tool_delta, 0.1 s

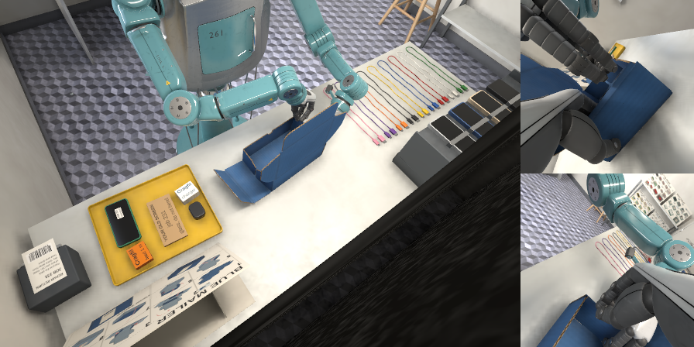R 177 790 672, 0 100 -9, 78 6 62, 0, tips 15 41 124, 21 51 125, 4 49 125. L 234 859 616, -8 95 -29, 76 25 60, 12, tips 15 -33 123, 20 -61 124, 4 -61 124. Base. Camera 890, 5 87 50, 100 -6 0

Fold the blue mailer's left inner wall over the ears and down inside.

R500501506499500499500t500503499i500497499m500500500 L501504506499501500488t501496499i500506498m500505498
